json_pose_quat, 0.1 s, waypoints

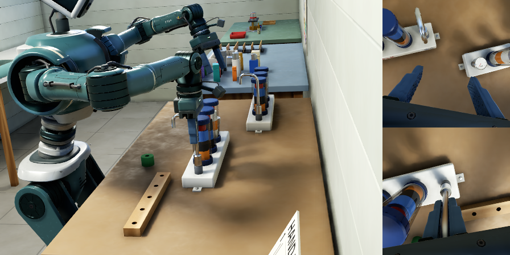R 425 -132 138, 1 0 -100, 0 -100 0, 9. L 425 339 237, 37 -18 -91, -43 -90 0, 73. Base. Camera 694 -1429 588, -20 93 -30, 98 18 -8
{"right": {"position": [0.425, -0.132, 0.138], "rotation": [0.001, -1.000, 0.001, -0.006], "gripper": 0.009}, "left": {"position": [0.425, 0.339, 0.237], "rotation": [0.049, 0.953, -0.216, 0.207], "gripper": 0.073}, "base": [0.000, 0.000, 0.000]}

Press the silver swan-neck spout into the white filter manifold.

{"right": {"position": [0.425, -0.133, 0.139], "rotation": [0.002, -1.000, 0.003, -0.008], "gripper": 0.027}, "left": {"position": [0.425, 0.339, 0.236], "rotation": [0.048, 0.952, -0.218, 0.207]}}
